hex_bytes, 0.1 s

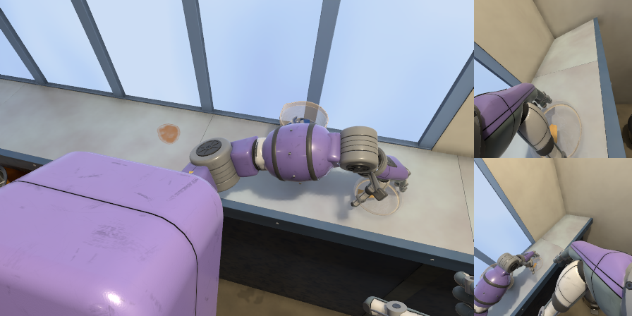R 171 336 86, -35 66 66, 94 27 23, 96, tips 15 -12 123, 21 106 124, 4 106 125, -13 107 122. L 303 637 389, 0 100 0, -94 0 -34, 96, tips 14 15 122, 22 -109 123, 4 -109 123, -13 -104 122. Camera 677, -4 78 63, 100 5 0

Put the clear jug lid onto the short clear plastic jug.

8008008008008008000008008008008008008008008008008008008007FE8037248018017DA04F80080080080780E80A800800800800800800
